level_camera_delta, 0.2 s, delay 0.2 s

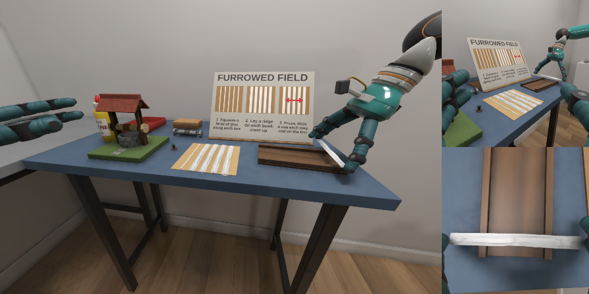R 260 149 319, -41 91 9, 16 -3 99, 126, tips 0 -82 142, 12 77 144, -12 83 141. L -236 49 213, 83 -13 55, 55 1 -83, 99, tips 0 59 146, 12 -58 147, -12 -57 147. Base. Head -5 25. Camera 990, 0 42 91, 100 0 0

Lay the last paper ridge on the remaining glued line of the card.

R432466515499497503500t500502501i500500500m500498501 L500500500500500500501t500500500i500500500m500500500 B500500500
